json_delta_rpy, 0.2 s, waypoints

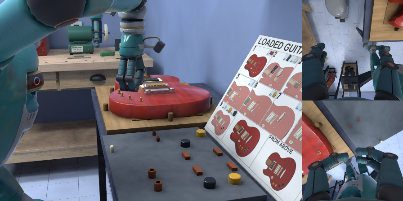R 438 -192 974, 0 -1 -100, -44 -90 1, 14, tips 0 -17 128, 12 14 129, -12 14 129. L 341 417 1026, 1 0 -100, 0 -100 0, 126, tips 0 75 145, 12 -74 147, -12 -74 147. Base. Camera 366 -1059 1209, 13 95 -29, 99 -13 0

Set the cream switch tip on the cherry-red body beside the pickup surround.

{"right": {"position": {"x": -13.9, "y": -20.3, "z": -6.0}, "rotation": {"roll": -0.1, "pitch": 0.2, "yaw": 0.0}, "thumb": {"thumb_x": 0.0, "thumb_y": 0.0, "thumb_z": 1.0}, "index": {"index_x": 0.0, "index_y": 2.0, "index_z": 1.0}, "middle": {"middle_x": 0.0, "middle_y": 2.0, "middle_z": 1.0}}, "left": {"position": {"x": 0.2, "y": 0.1, "z": -0.1}}, "base": {"forward": 0.0, "left": 0.1, "turn_left": 0.0}}
